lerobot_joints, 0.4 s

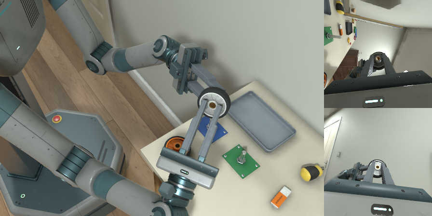R joints 26 0 24 92 109 -87 118, 636 -168 1017, 23 85 47, 97 -26 -1, 23. L joints 18 -6 -21 110 58 -36 -116, 647 -120 999, 59 -77 24, 10 36 93, 32. Torso joints 639. Camera 614 -619 1619, -12 58 -81, 98 18 -1
{"right_j1.pos": 26.2, "right_j2.pos": -0.1, "right_j3.pos": 23.7, "right_j4.pos": 91.7, "right_j5.pos": 108.6, "right_j6.pos": -87.4, "right_j7.pos": 117.8, "right_grip.pos": 18, "left_j1.pos": 17.7, "left_j2.pos": -5.5, "left_j3.pos": -20.6, "left_j4.pos": 109.7, "left_j5.pos": 58.1, "left_j6.pos": -36.4, "left_j7.pos": -115.6, "left_grip.pos": 25, "t1.pos": 638.7}

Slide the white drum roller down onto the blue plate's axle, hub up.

{"right_j1.pos": 26.2, "right_j2.pos": -0.1, "right_j3.pos": 23.7, "right_j4.pos": 91.6, "right_j5.pos": 108.6, "right_j6.pos": -87.4, "right_j7.pos": 117.8, "right_grip.pos": 0, "left_j1.pos": 17.8, "left_j2.pos": -5.7, "left_j3.pos": -20.7, "left_j4.pos": 109.6, "left_j5.pos": 57.9, "left_j6.pos": -36.5, "left_j7.pos": -115.4, "left_grip.pos": 0, "t1.pos": 638.7}
